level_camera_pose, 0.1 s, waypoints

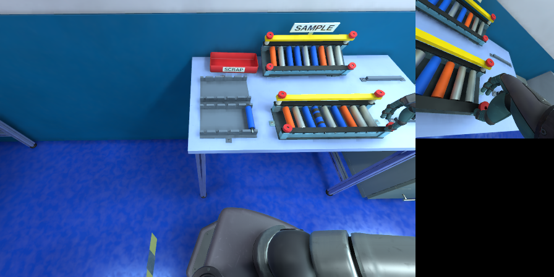R 633 515 393, 0 100 0, 33 0 94, 43, tips 18 17 125, 24 75 125, 7 75 126, -10 40 66, -21 39 60. Base. Camera 573, 0 85 53, 100 0 0
R658629348500600500533500594043t500500500i500500500m500500500r500500500l500500500 B500500500

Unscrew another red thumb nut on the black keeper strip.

R659628344500600500533500594044t497498500i500501500m500501500r500501499l499500499
